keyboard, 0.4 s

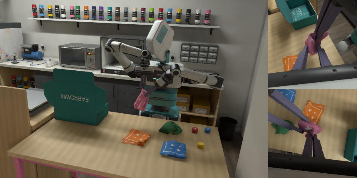R 78 486 1425, -7 93 -37, -98 0 17, 4. L 111 490 1377, -60 74 30, 46 1 89, 32. Base. Camera 747, 1 32 95, 100 -4 0

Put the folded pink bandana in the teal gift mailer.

R> z2 L> x10
